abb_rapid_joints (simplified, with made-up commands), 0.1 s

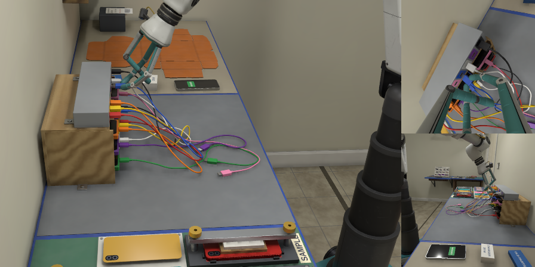R joints 92 66 -98 100 -119 65 62, 634 -380 1033, 51 -17 -84, -79 29 -54, 39, tips 0 53 154, 12 2 198, -12 2 198. Torso joints 459. Base. Camera 1068 762 1596, -44 -74 -50, -87 48 5
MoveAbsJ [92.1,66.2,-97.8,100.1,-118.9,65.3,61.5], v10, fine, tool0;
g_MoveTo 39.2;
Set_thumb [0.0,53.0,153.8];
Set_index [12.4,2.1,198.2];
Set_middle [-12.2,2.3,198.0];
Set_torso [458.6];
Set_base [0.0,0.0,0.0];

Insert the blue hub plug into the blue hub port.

MoveAbsJ [91.9,66.4,-97.6,99.4,-118.1,64.3,61.0], v30, fine, tool0;
g_MoveTo 23.8;
Set_index [-4.5,0.2,192.2];
Set_middle [4.4,0.3,192.2];
